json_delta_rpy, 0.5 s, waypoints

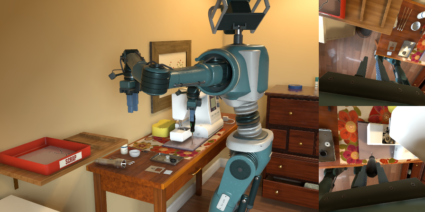R 316 -180 948, 12 -24 -96, 24 -94 26, 25. L 359 328 1095, 1 0 -100, 1 -100 0, 24. Base. Camera -365 1397 1382, 48 -85 -21, -87 -49 -2

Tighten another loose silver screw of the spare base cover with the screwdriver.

{"right": {"position": {"x": -0.7, "y": 2.4, "z": 0.1}, "rotation": {"roll": 0.8, "pitch": 15.7, "yaw": 59.8}, "grip": 0.00}, "left": {"position": {"x": -0.2, "y": -0.2, "z": -0.3}, "grip": 0.23}, "base": {"forward": -0.2, "left": 0.0, "turn_left": 0.0}}
